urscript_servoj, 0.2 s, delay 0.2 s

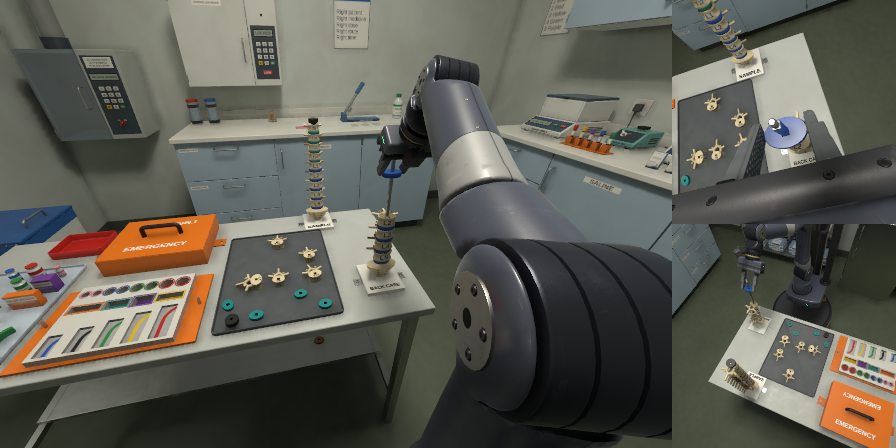R joints 18 10 57 12 74 -17, 543 -110 340, 64 0 -77, 0 -100 0, 44. Torso joints 232. Base. Head -12 32. Camera 28 134 540, 83 -18 -53, -21 -98 0
servoj([0.3121, 0.1796, 1.0002, 0.2048, 1.2960, -0.2946])
rq_move(153)
set_torso([0.232])
set_base([0.000, 0.000, 0.0000])
set_head([-0.2166, 0.5590])

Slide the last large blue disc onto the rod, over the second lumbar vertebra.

servoj([0.3111, 0.1407, 1.2954, 0.2266, 1.0461, -0.3523])
rq_move(176)
